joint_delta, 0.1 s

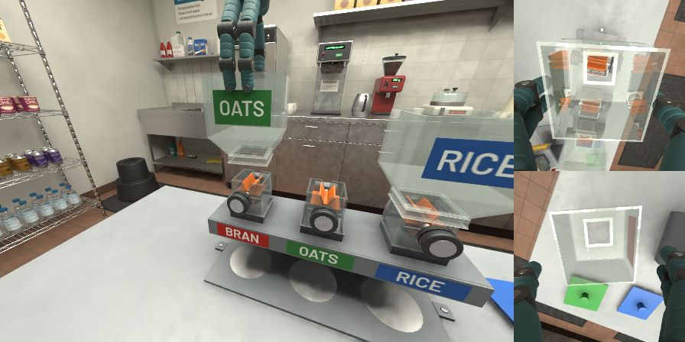R joints 95 130 -120 105 -79 62 64, 185 -627 172, 0 0 -100, -22 98 0, 126, tips 0 -75 146, 12 74 147, -12 74 147. L joints 112 31 -81 65 -72 94 45, 514 10 359, 0 1 -100, 98 -22 0, 105, tips 0 63 146, 12 -59 147, -12 -59 147. Torso joints 487. Base. Head 0 23. Camera 201 0 340, 92 0 -39, 0 -100 0

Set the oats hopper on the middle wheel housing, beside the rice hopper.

R500501500500500500500500t500501500i500500500m500500500 L517436510483506494518485t500483502i500515501m500514501
